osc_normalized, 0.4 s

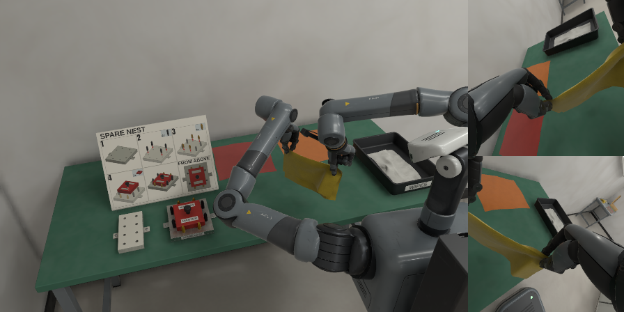R 440 75 1022, -4 6 -100, 61 -79 -7, 0, tips 15 37 124, 24 50 125, 6 45 64, -14 43 56. L 592 197 1020, -4 6 -100, -62 78 7, 0, tips 17 -40 122, 24 -54 123, 6 -45 63, -14 -43 57. Base. Camera -482 494 1778, 81 -7 -58, -13 -99 -6

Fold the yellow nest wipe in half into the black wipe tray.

[0.003, -0.005, -0.001, 0.000, 0.000, 0.000, 0.99, 0.000, 0.000, 0.000, 0.000, 0.000, 0.000, 0.000, 0.000, 0.000, 0.000, 0.000, 0.000, 0.001, -0.009, 0.000, 0.000, 0.000, 0.000, 1.00, 0.000, 0.000, 0.000, 0.000, 0.000, 0.000, 0.000, 0.000, 0.000, 0.000, 0.000, 0.000, 0.152, -0.007, -0.160]
